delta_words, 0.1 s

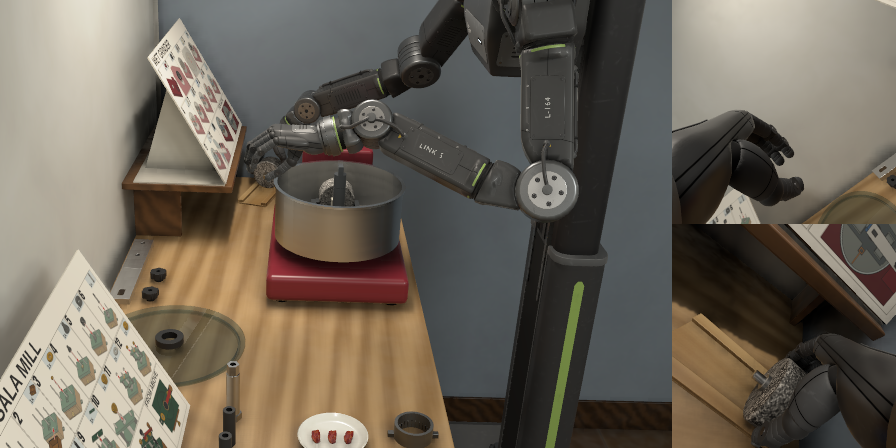R -135 750 2011, 0 100 0, -97 0 24, 69, tips 13 -2 104, 18 79 105, 4 79 105, -10 79 102, -23 78 90. L -100 492 1327, -57 82 -2, 82 57 2, 22, tips 12 -22 104, 18 -57 106, 3 -57 106, -11 -58 102, -23 -59 92. Base. Camera 795, 2 40 91, 100 -5 0

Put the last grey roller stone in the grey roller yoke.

R down 1 tipaway 0 close 15t500514501i500494501m500498500r500496500l500498501 L right 0 tipaway 0i500500500m500500500l499500500 B500500500
